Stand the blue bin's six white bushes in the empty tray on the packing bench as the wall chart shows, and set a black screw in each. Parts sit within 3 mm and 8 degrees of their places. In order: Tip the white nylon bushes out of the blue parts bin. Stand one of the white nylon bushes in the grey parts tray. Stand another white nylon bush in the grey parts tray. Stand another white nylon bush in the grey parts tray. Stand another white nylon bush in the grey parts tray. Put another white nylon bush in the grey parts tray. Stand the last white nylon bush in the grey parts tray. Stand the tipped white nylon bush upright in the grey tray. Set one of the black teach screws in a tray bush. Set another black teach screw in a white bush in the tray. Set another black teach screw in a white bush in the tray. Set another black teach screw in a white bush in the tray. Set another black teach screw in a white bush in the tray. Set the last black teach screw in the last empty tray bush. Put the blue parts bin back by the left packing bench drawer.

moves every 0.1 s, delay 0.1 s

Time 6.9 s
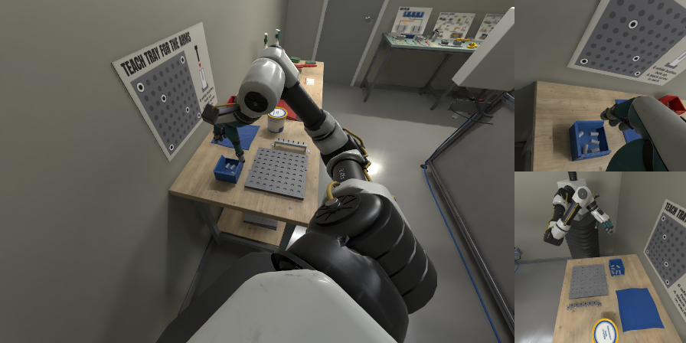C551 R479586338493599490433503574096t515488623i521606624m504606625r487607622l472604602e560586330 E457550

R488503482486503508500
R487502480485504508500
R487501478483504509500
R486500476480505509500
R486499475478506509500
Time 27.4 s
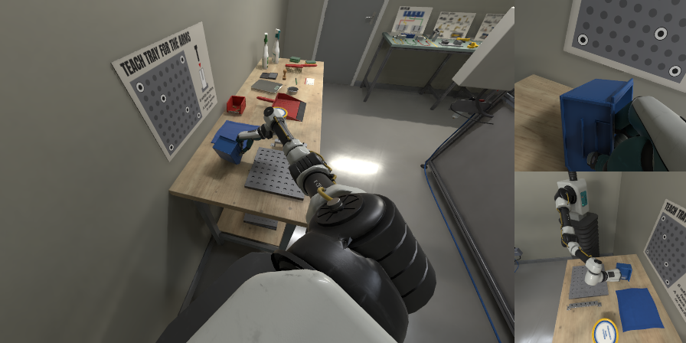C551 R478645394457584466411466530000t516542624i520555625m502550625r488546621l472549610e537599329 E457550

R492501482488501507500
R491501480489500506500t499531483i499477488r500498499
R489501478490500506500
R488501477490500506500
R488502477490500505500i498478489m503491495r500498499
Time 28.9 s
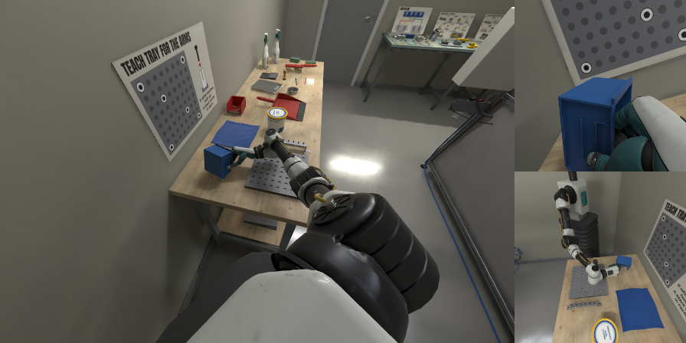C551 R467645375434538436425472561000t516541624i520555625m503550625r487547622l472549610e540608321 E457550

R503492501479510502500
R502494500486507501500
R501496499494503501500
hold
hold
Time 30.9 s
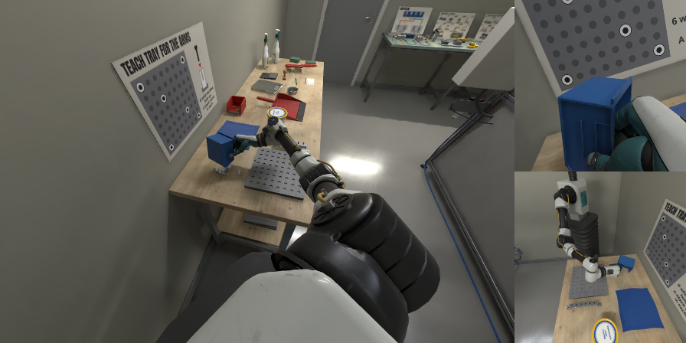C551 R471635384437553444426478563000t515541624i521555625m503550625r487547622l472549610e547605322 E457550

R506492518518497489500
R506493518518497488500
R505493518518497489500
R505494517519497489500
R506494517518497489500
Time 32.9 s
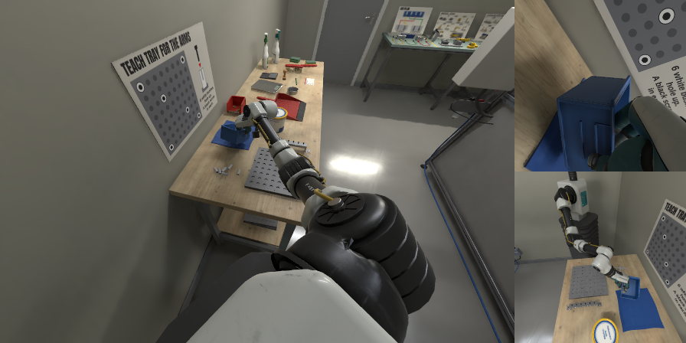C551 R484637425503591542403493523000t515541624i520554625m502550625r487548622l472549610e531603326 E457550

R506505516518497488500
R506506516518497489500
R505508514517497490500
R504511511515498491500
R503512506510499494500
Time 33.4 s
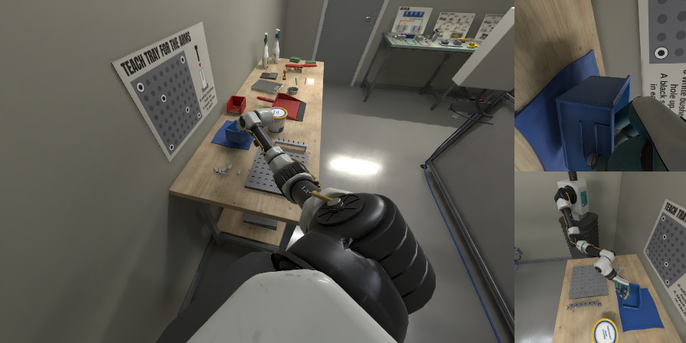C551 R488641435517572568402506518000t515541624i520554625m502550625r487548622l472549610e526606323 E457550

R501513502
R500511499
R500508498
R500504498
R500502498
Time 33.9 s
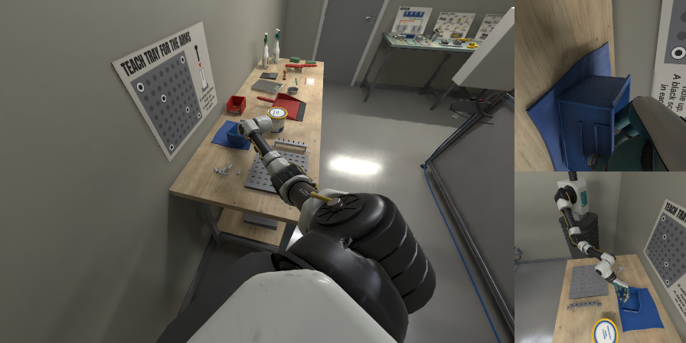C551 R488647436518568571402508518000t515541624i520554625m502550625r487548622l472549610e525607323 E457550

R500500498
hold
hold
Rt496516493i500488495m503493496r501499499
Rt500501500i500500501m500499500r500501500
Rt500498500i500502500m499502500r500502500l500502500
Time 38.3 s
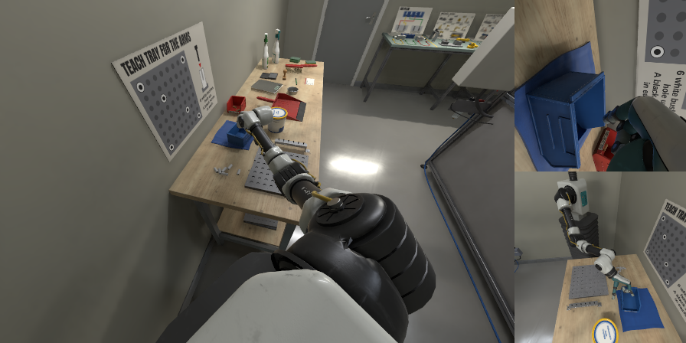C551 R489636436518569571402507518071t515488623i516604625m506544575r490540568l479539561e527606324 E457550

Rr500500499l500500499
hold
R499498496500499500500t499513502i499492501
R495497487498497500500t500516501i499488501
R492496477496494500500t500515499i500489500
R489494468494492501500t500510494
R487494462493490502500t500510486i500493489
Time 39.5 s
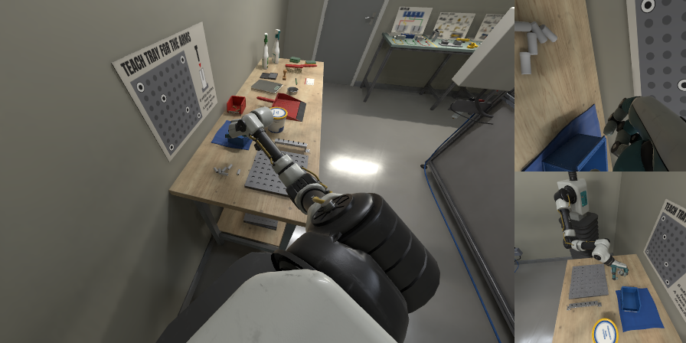C551 R477633407498580560401505490020t517523607i517573608m506544574r490540567l479539559e539613317 E457550

R485494462492489502500t501505500i501495500
R487495467493491501500t500501500
R489495472494492501500t500502499i501495498m500500498r500500498l500501499
R491497477495494501500t500501500i500498500m499500500r500500499l500501500
R493497483497495501500t500501499i500497499m500500501
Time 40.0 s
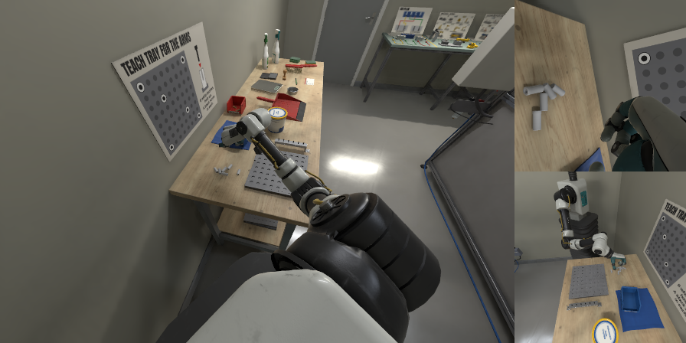C551 R471632392488586550403501475012t517527606i518565607m506544573r490540565l479539559e542614315 E457550

R496497490t501509497i501492497m500500498r500501498l500500499
R498497495499499500500t500501500i500499500m501500500r500500501l500499500
Ri499502501m500500501
Ri499505502m500500502
hold
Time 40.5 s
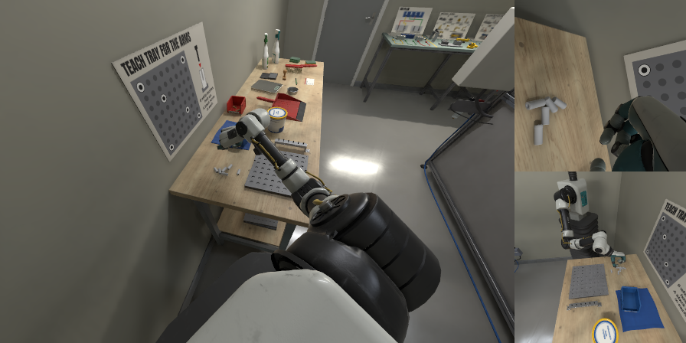C551 R470631390487587548404500473009t517529606i518564607m506543574r490540566l478539559e542614314 E457550

hold
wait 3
R499500499496506500500
R499501499491513499500
R499502498488518498500
R500501498488518498500
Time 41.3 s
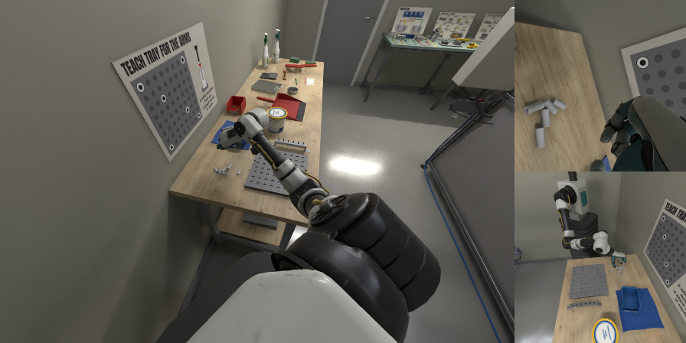C551 R470632390492590543401499483011t517528606i517565607m506543574r490540566l478539559e539615314 E457550

R500502498488518499500
R501501498488518499500
R501502498489519498500
R500501498489519498500
R500501498490519499500
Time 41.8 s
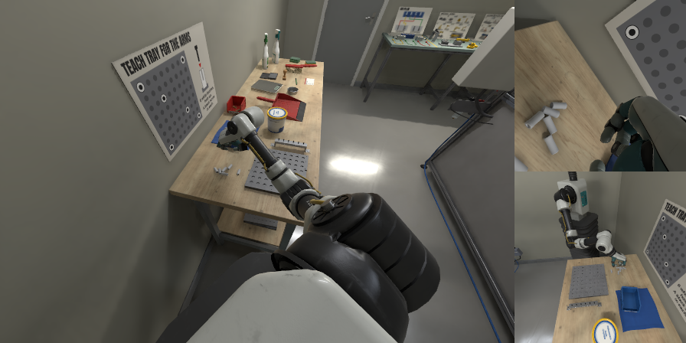C551 R471634389505597524401501514011t517528606i517565607m506543574r490540566l478539559e533615314 E457550

R500502498490519499500
R501502498490520499500
R501502498490520499500
R501502498490521499500
R502503498490522498500
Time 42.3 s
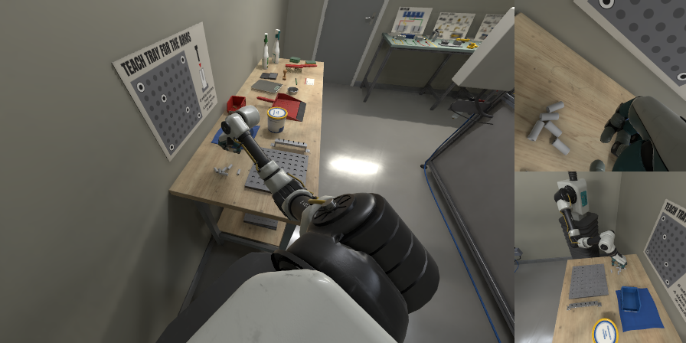C551 R472636388511599504411508545011t517528606i517565607m506543574r490540566l478539559e527616314 E457550

R502503498490524498500
R502503498491525498500
R502504497491527498500
R502504497491528498500
R503504497492530498500
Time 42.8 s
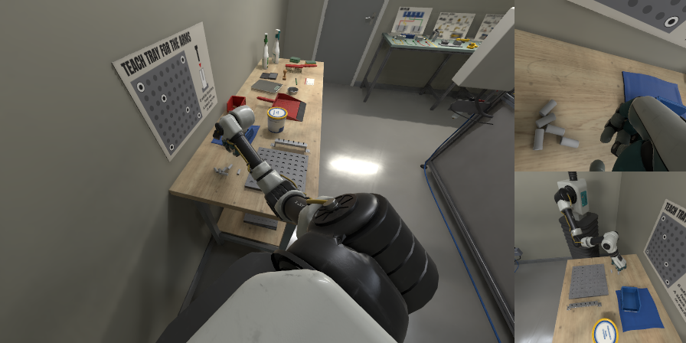C551 R473639386510598481441522578011t517528606i517565607m506543574r490540566l478539559e520615313 E457550

R503504496492531498500
R504506495493533498500
R503505496494535498500
R504506495495537497500
R504506495496539496500
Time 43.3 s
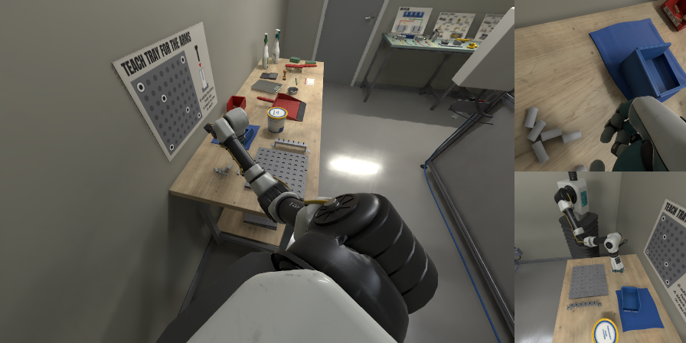C551 R474642385497594467492533594011t517528606i517565607m506543574r490540566l478539559e514616311 E457550

R504506494498539496500
R504506493500540496500
R504506493502539496500
R504506492504537495500
R503505493506535495500
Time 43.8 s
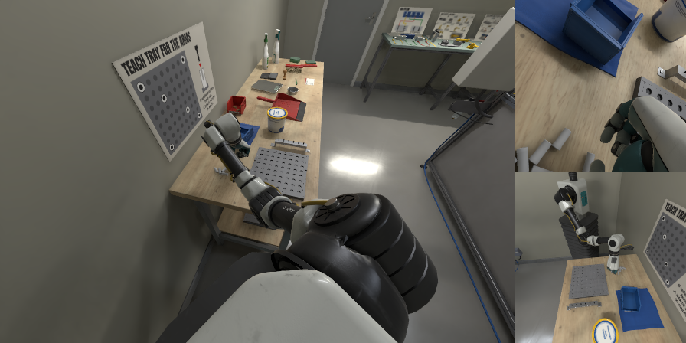C551 R476646382483595474552531579011t517528606i517565607m506543574r490540566l478539559e508617307 E457550

R503505492507533495500
R502505493508531495500
R502504493509529495500
R501504493510527496500
R501504493510526496500
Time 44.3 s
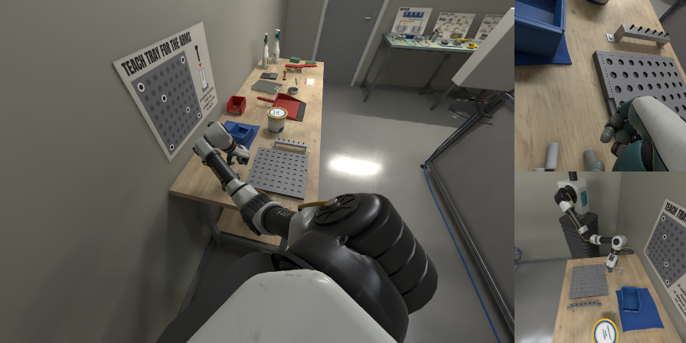C551 R477649380482598497587517545011t517528606i517565607m506543574r490540566l478539559e501618302 E457550

R501504493510524496500
R501503494511522496500
R501504494512520496500
R501504494512519496500
R500504494512518496500
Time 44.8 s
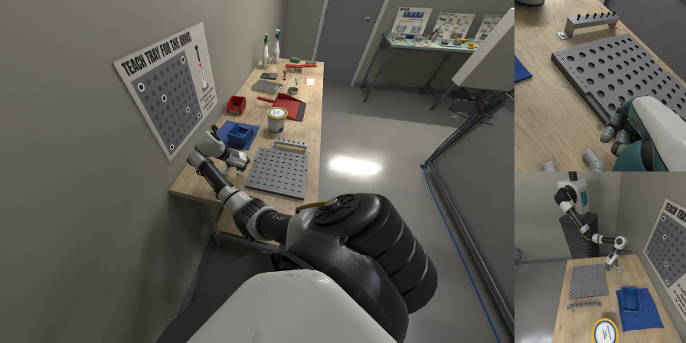C551 R478652379492598520599506513011t517528606i517565607m506543574r490540566l478539559e497618298 E457550

R500503495513518496500
R499504495513517496500
R499504495514516497500
R499507495513514497500
R500509496511511498500
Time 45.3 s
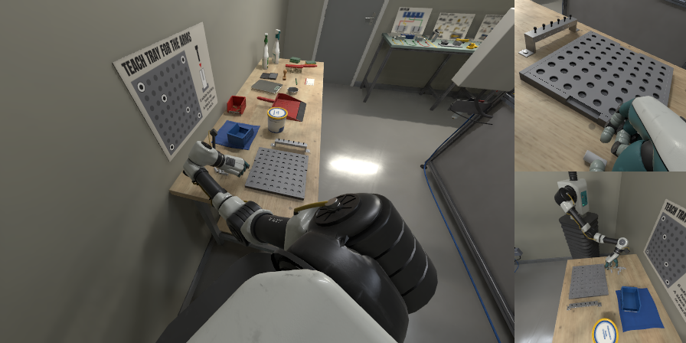C551 R478654378505592539599500487011t517528606i517565607m506543574r490540566l478539559e494617296 E457550

R500506498506506499500
hold
R500498499500501500500
hold
hold
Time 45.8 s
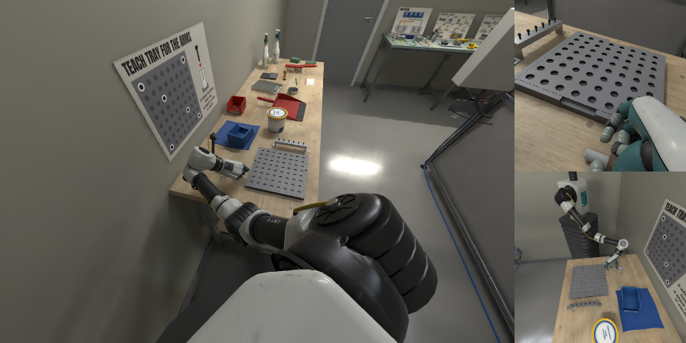C551 R478656378510589545598500479011t517528606i517565607m506543574r490540566l478539559e492617296 E457550

R500505498
R500511498
R500514498
R500510499
R500506499
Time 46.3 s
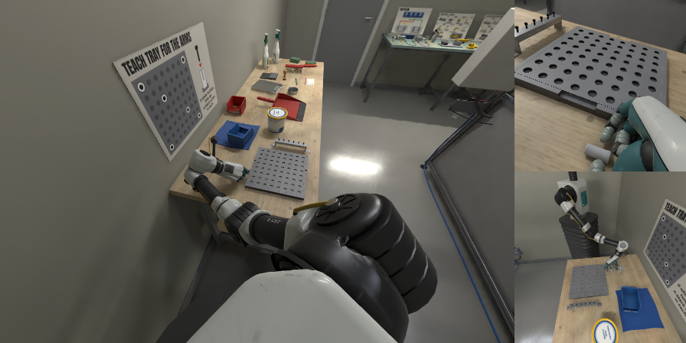C551 R478660378510589545598500479011t517528606i517565607m506543574r490540566l478539559e492617296 E457550

R500503499
hold
hold
Rt500500501
Rt500504501i500496501
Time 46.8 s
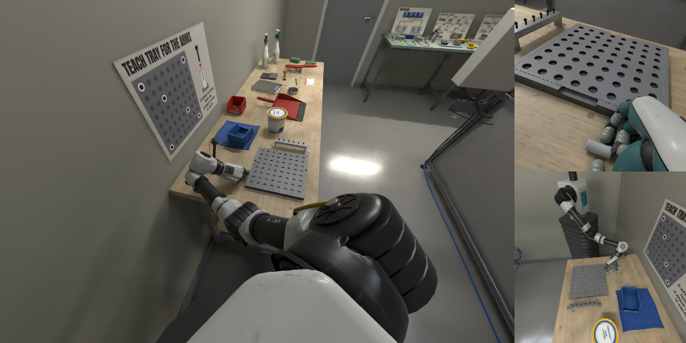C551 R478662378509589545598500479011t517529606i518565607m506543574r490540566l478539559e492617296 E457550

hold
Rt500504500i500495500
Rt500503500i501495500
Ri501495500
Rt500502500i501495500
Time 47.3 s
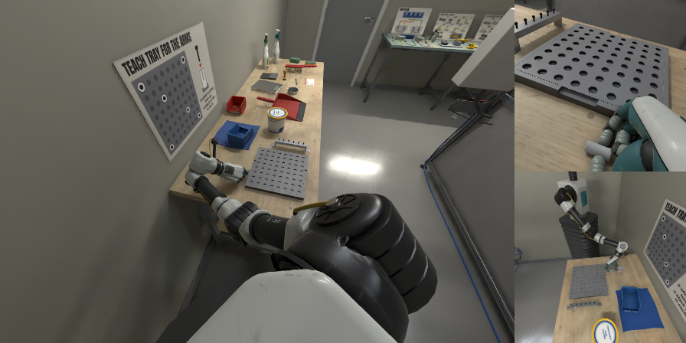C551 R478662378509589545598500479003t518533606i518560608m506543574r490540566l478539559e492617296 E457550

Rt500498500i500499500
Rt500501498i500498498m500500498r500501498l501501499
Rt500503498i500497498m500500497r500500497l501501497
Rm500500497
Rt500504499i501496499m500500497r500500497l500500497
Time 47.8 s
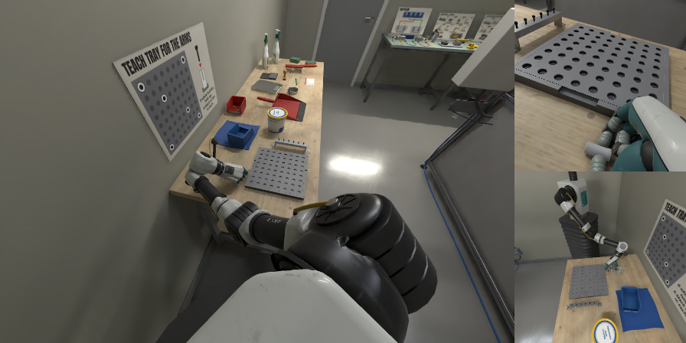C551 R478662378510589545598500479002t518534605i519557607m506543572r490540564l479540557e492617296 E457550

Rm500500497r500500497l500500498
Rm500500497l500500498
Ri500496498m500500497r500500497l500501498
hold
R500497499m500500497r500500497l500501498
R502493499499499499500
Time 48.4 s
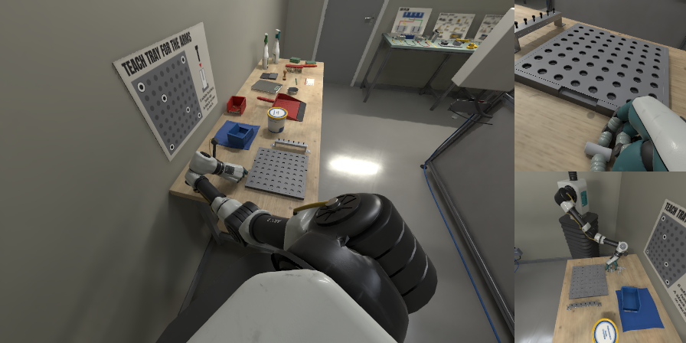C551 R478662378510589545598500479001t518534606i519557607m506544567r491540559l479541553e492617296 E457550

R504487500498497498500i501496499m500500497r499501498l500501498
R510483501495493497500t500501499i500498499m500501499l500501499
R517483502491489495500i500498499m500501501r499502501l500500501
R525485503487486493500m500500502r500501502
R531486505485484492500m500500503l501499502
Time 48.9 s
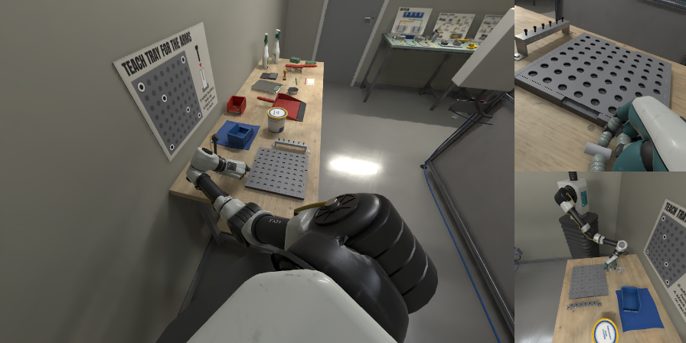C551 R482657378509591540599495488002t518534606i518558608m506544565r490541557l478542552e495619296 E457550

R537486506482481491500
R541485507480478490500t500502499i501496498m500500501
R545485507478475489500m500500499
R548486508477474488500t500503499i501495498m500500498r500501499l500500499
R550488508476474487500m500500497r500501498l500501498
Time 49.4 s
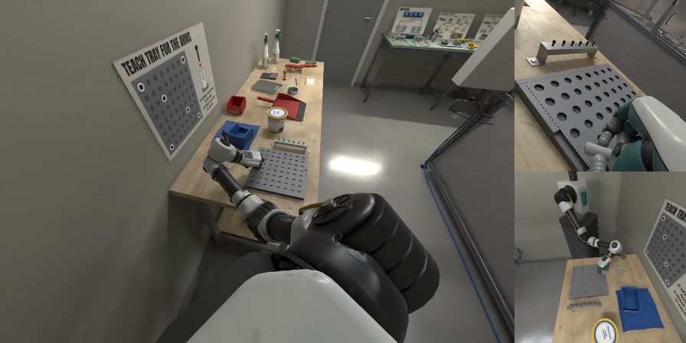C551 R500651381515598515595482524001t518534606i519557608m507544567r490542559l479541554e509622299 E457550

R550491508476474487500t500504498
R549494507476474488500i501495498m500501498r500501498
R548497507477474488500l500500499
R543499506479476489500
R538500505482479490500
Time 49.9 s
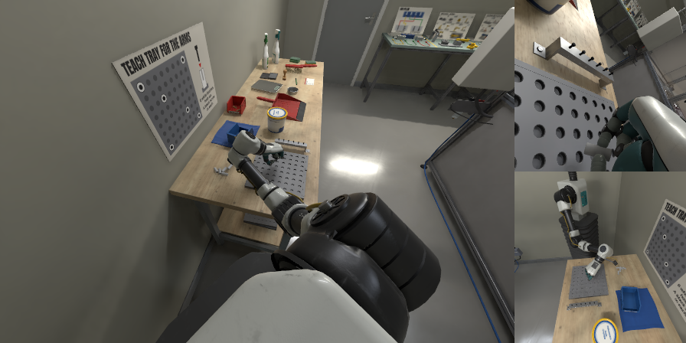C551 R527648384537592485567485573002t518534606i519557608m507545563r490543557l478542551e532622305 E457550

R532500504484482492500
R528501503486485493500
R522503502489488494500
R515507501493491496500t501504499i500496498
R508507500496495497500t501502499i500497498m500500501r500499500l500500501
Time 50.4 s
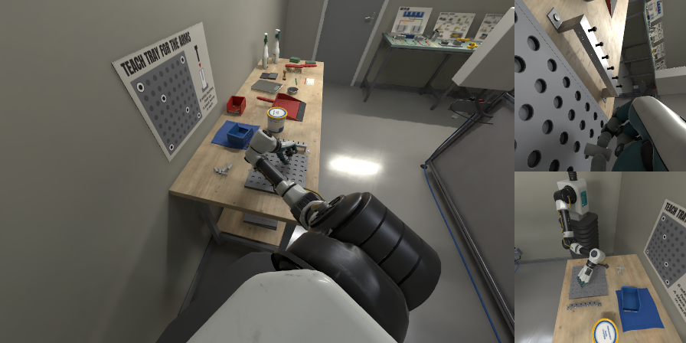C551 R540649386552582476546497589002t518534606i519557608m507545563r490543557l478541551e541621306 E457550

R502504499498498499500i500497499m500499502r500499502l501499502
R500500499m500499503
Rt500502499m500499503r500499503l501499502
hold
hold
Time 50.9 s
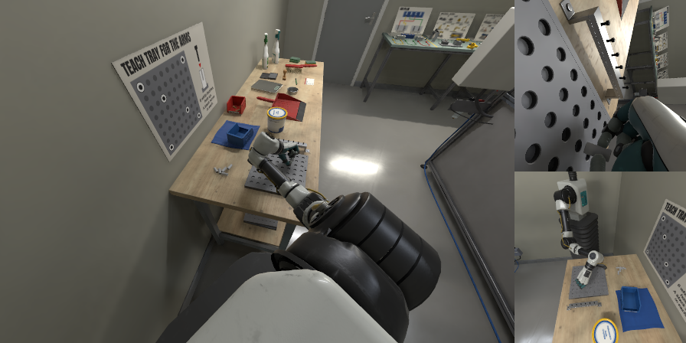C551 R543651386555580475542500591001t518534606i518557609m507544567r490542559l479540554e543621305 E457550

R500500499
R501502500
R500504500
R500503499
R500502498500499499500
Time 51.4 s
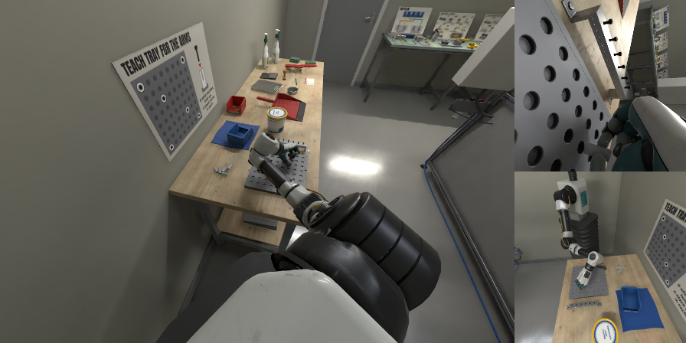C551 R543653387555580475542500591001t518534606i518557609m507544567r490541560l479540554e543621305 E457550

R501501498499499498500
R501501499499500497500
R500500499499500496500
R499500499498500493500
R498500499498500491500
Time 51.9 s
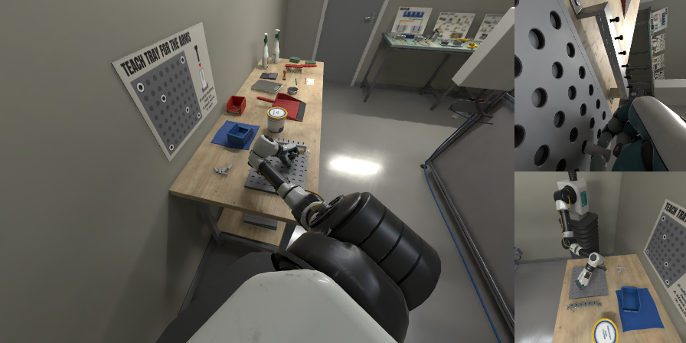C551 R544654386560576474541499591001t518534606i518557609m507544567r490541560l479540554e540621305 E457550

R496500500497500489500
R495500500497500489500
R495499501498500492500
R496499500
hold
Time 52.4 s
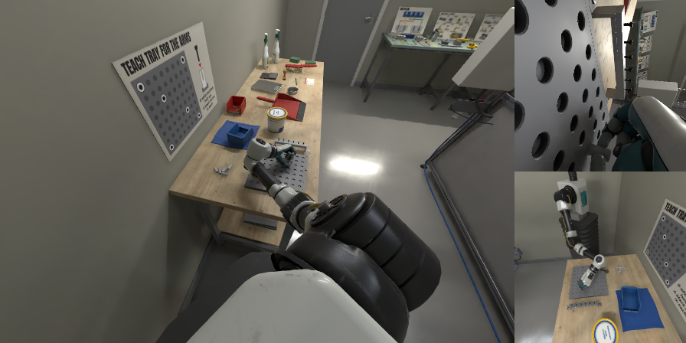C551 R543654387570566471541497591001t518534606i518557609m507544567r490541560l479540554e533621306 E457550

hold
hold
Rt500501500i500498499
Rt499500500i500499500
R500499499t500498500i500502500
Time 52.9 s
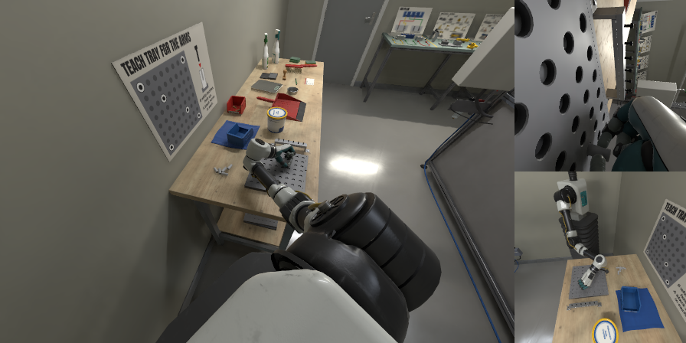C551 R542654387570566471541497591002t518534607i518557609m507544567r490541560l479540554e532621306 E457550

Rt500496500i499504500
Rt500492500i499509499m500500502r500500502l500500501
Rt500494500r500499503l500499503
Rt500499500i500504499m500500505r500498503l500499504
Rm500500505r500499503l500499504
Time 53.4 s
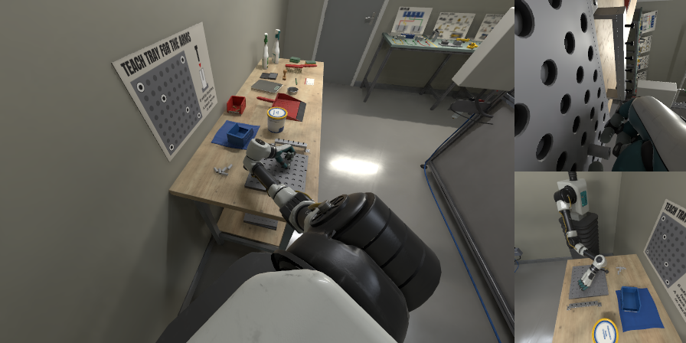C551 R542654387570566471541497591014t518526607i517566608m507544569r490541562l479539556e532621306 E457550

Rl500500502
Rm500500502r500500502l500500502
hold
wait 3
R499493499500499500500r500500501
R498485499500498500500
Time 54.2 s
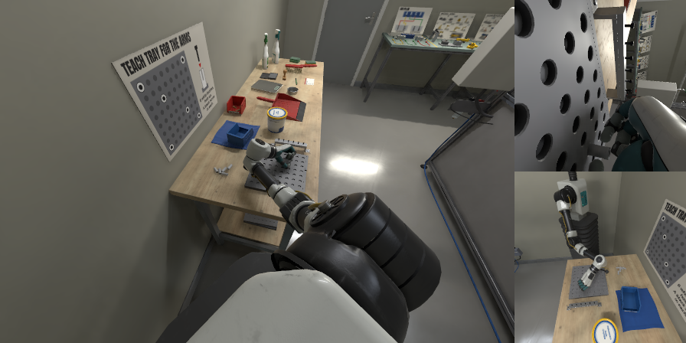C551 R542654387570566471541497591011t518528607i518566608m507543574r490540565l478539560e532621306 E457550

R491480498500494501500
R480481497499487502500
R466487496498480502500
R456493497498476503500
R447499496498472504500
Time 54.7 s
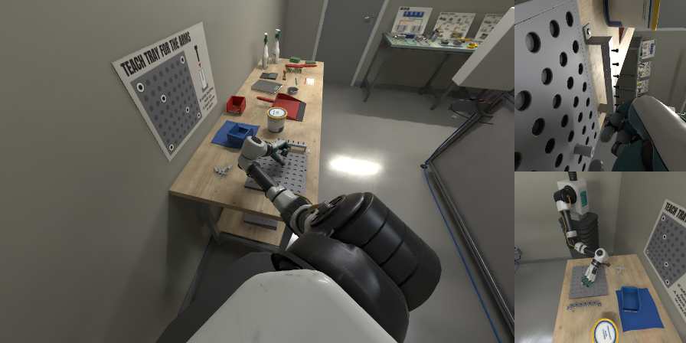C551 R533647387573567484522499598011t518528607i518566608m507543574r490540566l478539560e533623303 E457550

R440502496498467504500
R434503496498463505500
R431503496498461505500
R431503496498461506500
R433503497498463506500
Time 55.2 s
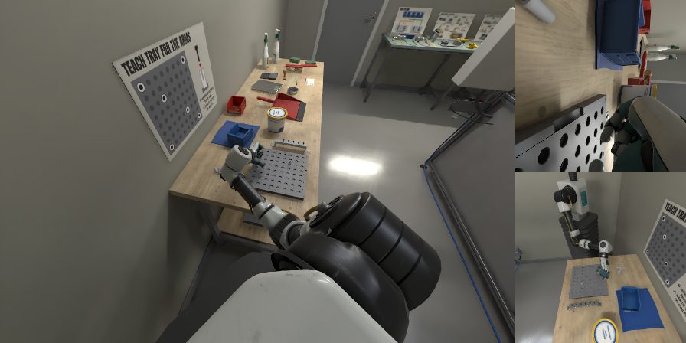C551 R500649387564573526460503591011t518528607i518566608m507543574r490540566l478539560e522630289 E457550

R439503498498466505500
R446502498498469504500
R453502498498472504500
R460503499498476504500
R469506499499481504500
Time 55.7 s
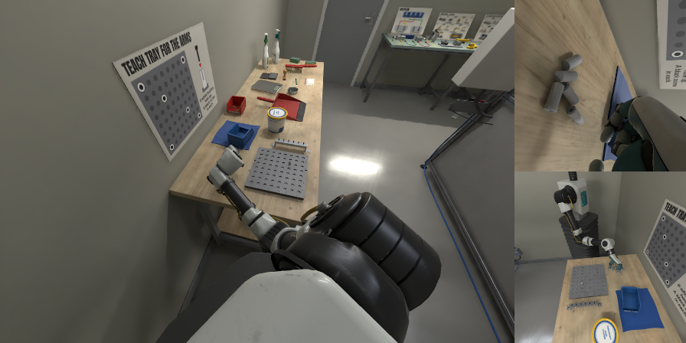C551 R474651388540577550421502561011t518528607i518566608m507543574r490540566l478539560e516630286 E457550

R479510499499487503500
R489510499499492502500
R496506499
R499501499
hold
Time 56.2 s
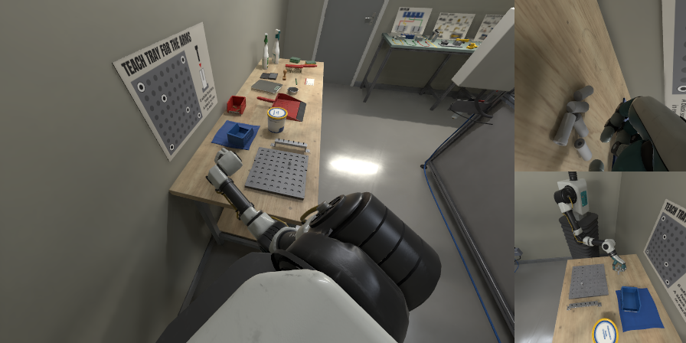C551 R467655388531579553413500550011t518528607i518566608m507543574r490540566l478539560e515630286 E457550

hold
R500504499500499500500
R500510499500498500500
R501513499
R500510499
R500507499
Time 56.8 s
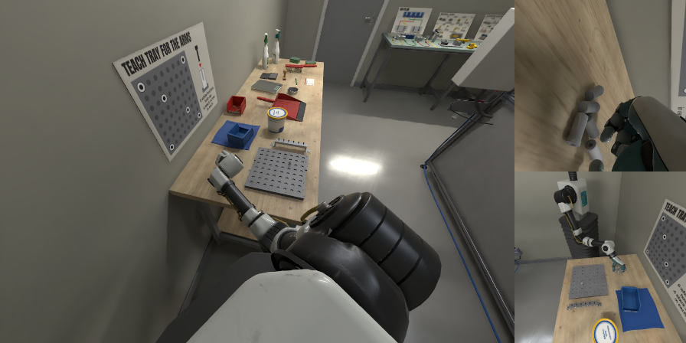C551 R468659388530579554413500549011t518528607i518566608m507543574r490540566l478539560e516630286 E457550

R499504498
hold
hold
R500500499
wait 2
Rt500505500i500495500
hold
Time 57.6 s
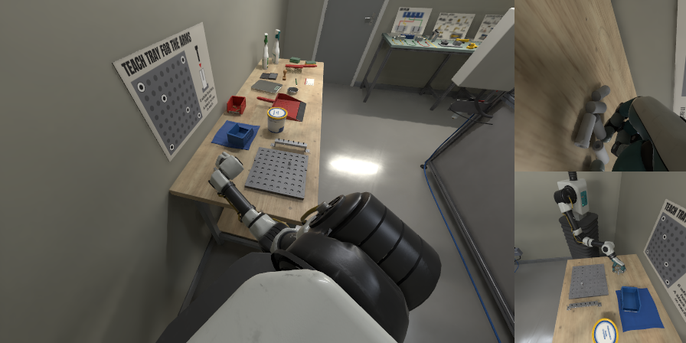C551 R467661388530579554413500549010t517529606i518565608m507543574r490540566l478539560e516630286 E457550

hold
Ri500495500
hold
Rt500501500i500495500
Rt500502500i500498500
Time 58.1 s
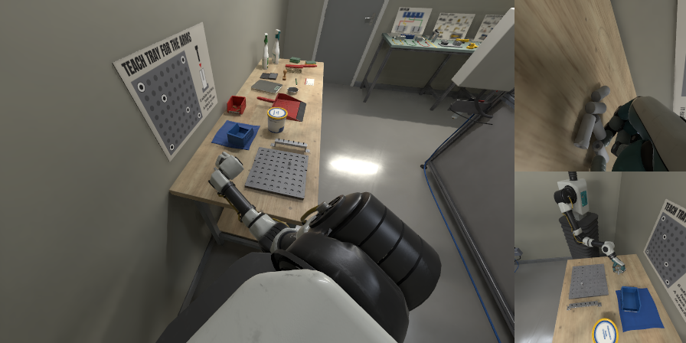C551 R467661388530579554413500549003t517533606i518559608m507543574r490540566l478539560e516630285 E457550

Rt500500499r500500499
Rt501502498i501497498m500500498r500500498l501500498
Rt501503498i501496498m500500497r500500497
Rt501504498i501495498m500500497r500500497l501501497
Rm500500497r500500497l501500497
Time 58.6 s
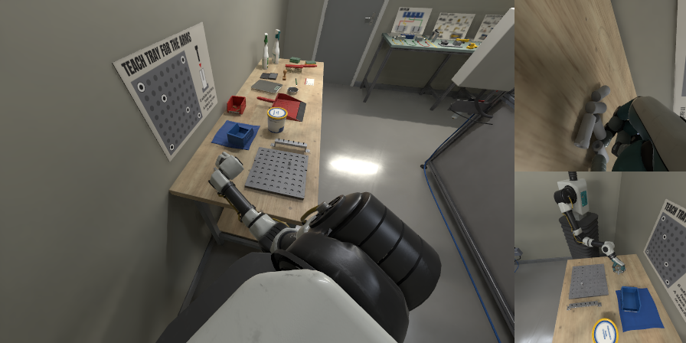C551 R467661388530579554413500549002t518534605i519558607m507544571r490540564l479539558e516630285 E457550

Rm500500497r500500497
Rm500500497r500500497l500500498
Rm500500497r500500497l500500498
hold
R500498499m500500497r500501497l500501498
R501496499
R502490498498499499500
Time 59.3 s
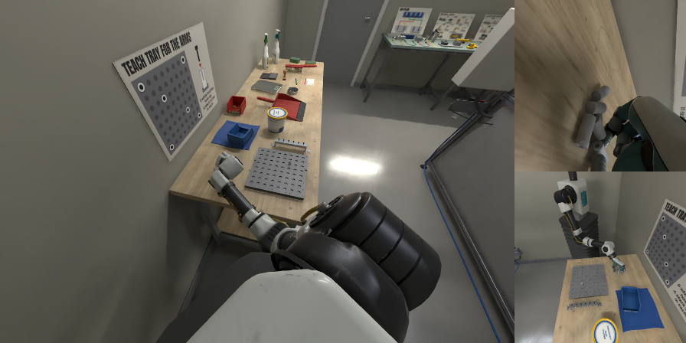C551 R467661388530579554413500549001t518534606i519558607m507544566r491540559l479540554e516630285 E457550

R505483497496498498500t500502499i501497499m500501498r499501499l500501499
R514477493491497497500t500501500i500498499m500501500r499502500l500501500
R523477488486496495500m500500502r499501502l500500501
R534478483481494495500m500500503
R542481479478492494500l500499501
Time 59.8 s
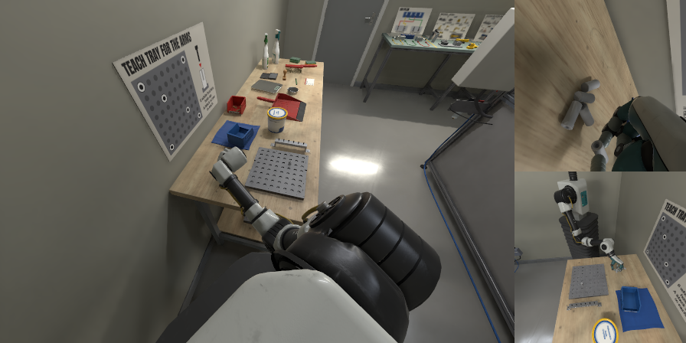C551 R474653384531584544411511544002t518534606i518558607m507544565r490542558l478541553e523629291 E457550

R550487475476489495500t500502499i501497499
R554492473475488495500t500503499
R555496472474487497500t500504498i501496498m500500499r500501499l501501499
R553497472474487498500m500500498r500501498l501501498
R553497472475486500500m500500497
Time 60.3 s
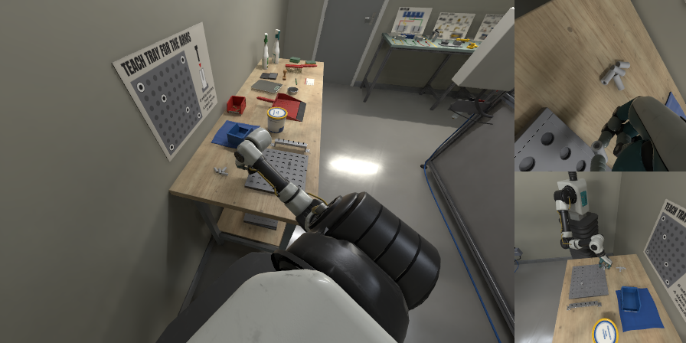C551 R495650373533593519407528522002t518534606i519558608m507544566r490542559l478540554e549621302 E457550

R551498473476486501500t500505498i500495498r500501498l500501498
R551498474476485503500
R551498474476486505500m500501499
R550497475477486507500
R547497477478487507500
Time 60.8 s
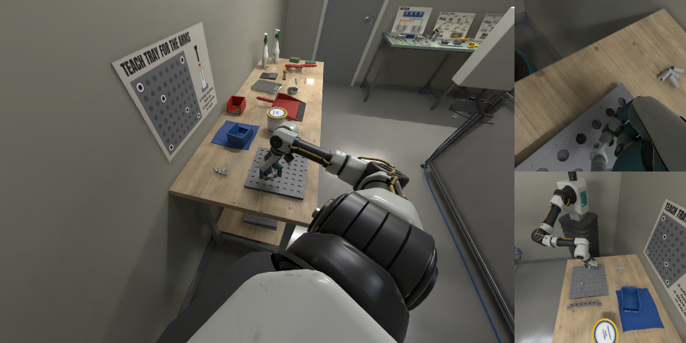C551 R522650358529595487405527483002t517534606i518558608m507545563r490543556l478542551e586580315 E457550

R543498479481489508500
R539499481483490508500
R533499484486492508500
R527500486488493507500
R520504490491495505500
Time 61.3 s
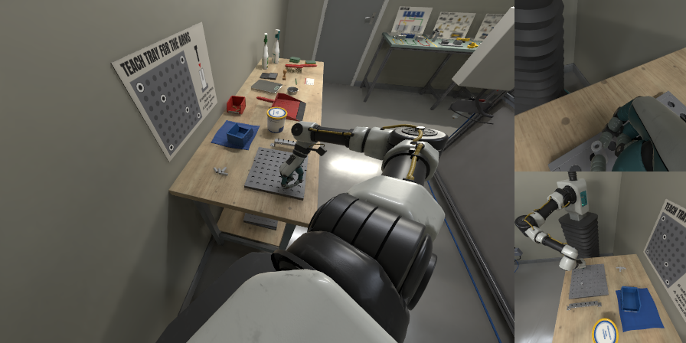C551 R539650349522592466408508462002t517534606i518558608m507545563r490543556l478542551e588568318 E457550

R512508493494496503500t500504499
R505507496t500503499i501496498m500499501l500499501
Rt500502499i500497498m500499502r500499501
Rm500499503r500499502l501499502
Rm500499503r500499503l501499502
